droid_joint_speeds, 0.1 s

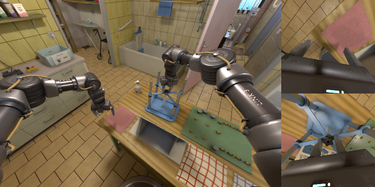R joints 95 8 -118 44 -74 22 125, 677 -219 205, 1 -1 -100, 5 -100 1, 39. L joints 84 26 -105 82 -71 -3 146, 562 228 107, 0 0 -100, 0 -100 0, 110. Torso joints 714. Base. Camera 131 -4 729, 71 -3 -70, -5 -100 0

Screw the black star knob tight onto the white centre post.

[0.29, 0.05, -0.73, 0.60, 0.72, 0.42, -1.28, 0.64, 0.00, 0.00, 0.00, 0.02, 0.00, -0.01, 0.02, 0.00, 0.002, 0.000, 0.000, 0.00]
